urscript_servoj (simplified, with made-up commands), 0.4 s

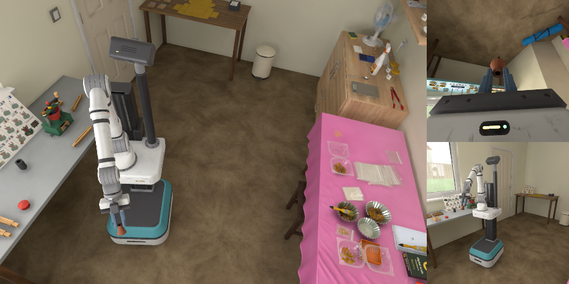R joints -15 -1 125 0 22 -1, 522 121 333, 54 15 -83, -26 96 0, 21. Torso joints 486. Base. Camera 977 435 1441, -64 5 -77, 0 100 7
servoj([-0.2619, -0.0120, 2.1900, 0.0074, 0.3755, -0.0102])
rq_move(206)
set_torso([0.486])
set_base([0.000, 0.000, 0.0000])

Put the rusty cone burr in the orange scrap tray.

servoj([-0.2531, -0.0197, 2.1962, 0.0243, 0.3763, -0.0313])
rq_move(255)
set_base([-0.001, -0.001, 0.1761])
